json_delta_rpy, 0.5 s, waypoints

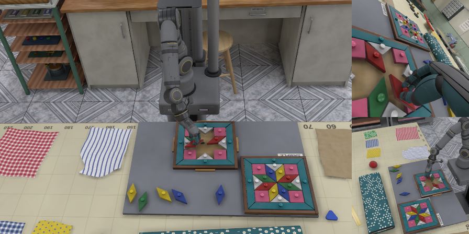R 424 76 65, 0 0 -100, 77 64 0, 7, tips 13 29 105, 21 48 106, 5 49 105. Base. Camera 1477 152 1270, -70 -9 -71, -6 100 -7

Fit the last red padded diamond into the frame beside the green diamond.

{"arm": {"position": {"x": -1.8, "y": 3.0, "z": -8.1}, "rotation": {"roll": 0.0, "pitch": 0.0, "yaw": -0.5}, "grip": 0.00, "thumb": {"thumb_x": 1.2, "thumb_y": 4.9, "thumb_z": -1.1}, "index": {"index_x": -0.9, "index_y": -3.4, "index_z": -1.1}, "middle": {"middle_x": -0.1, "middle_y": -0.9, "middle_z": -0.2}}}
